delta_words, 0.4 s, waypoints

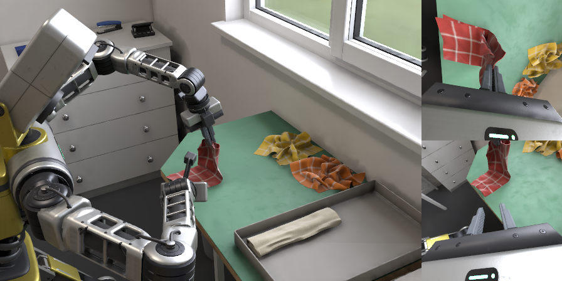R -97 775 1069, 3 57 82, 100 0 -4, 34. L -38 747 1284, 21 97 11, 86 -24 46, 3. Base. Camera 875, -3 50 86, 100 5 0

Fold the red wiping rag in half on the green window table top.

R left 21 down 11 away 58 tipnear 5 ccw 5 close 7 L right 34 down 5 away 16 tipnear 3 tipleft 4 close 3 B500500500
